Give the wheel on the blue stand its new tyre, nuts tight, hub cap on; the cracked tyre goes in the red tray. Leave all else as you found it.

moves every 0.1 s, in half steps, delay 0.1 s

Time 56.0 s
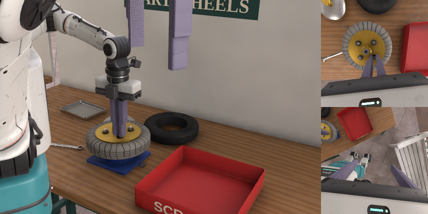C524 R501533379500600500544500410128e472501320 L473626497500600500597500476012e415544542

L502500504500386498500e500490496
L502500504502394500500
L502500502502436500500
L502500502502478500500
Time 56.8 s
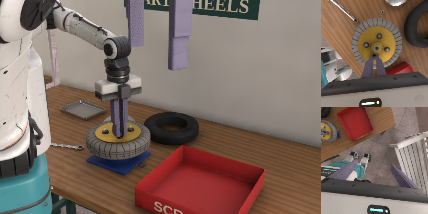C524 R501533379500600500544500410128e472501320 L474626497500600500583500556012e415543541

hold
hold
L500498500500508500500
L498484500500544500500
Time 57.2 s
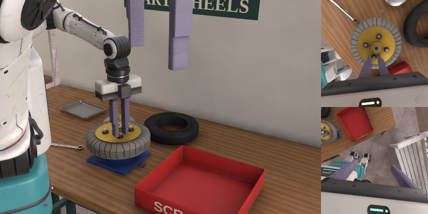C524 R501533379500600500544500410128e472501320 L474626497500600500583500556018e415543541

L498470500500582500500
L500478500500604500500e496496500
L502494500500612500500e500498500
L502500500502616502500
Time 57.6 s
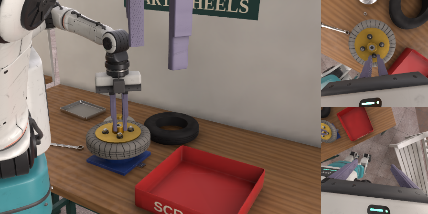C524 R501533379500600500544500410128e472501320 L474622497500600500600499495018e414543542

L500500500502616500500
L500500500500616500500
L500500500500616500500e502506500
L502500500500616500500
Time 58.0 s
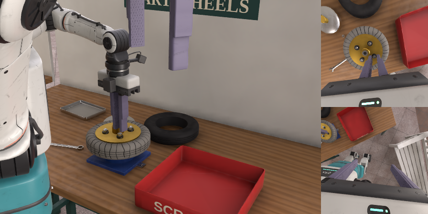C524 R501533379500600500544500410128e472501320 L474622497500600500559500419018e414545542

L502500500500618500500
L500500500500618500500e502504500
L500500500500616500500
L502500500502616500500
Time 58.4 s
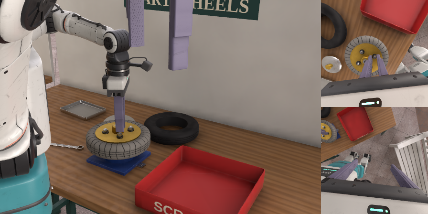C524 R501533379500600500544500410128e472501320 L474622497500600500474500404018e414546542

L502500500502616500500e504506500
L500500500500616500500
L500500500500616500500
L502502500500616500500e502504500
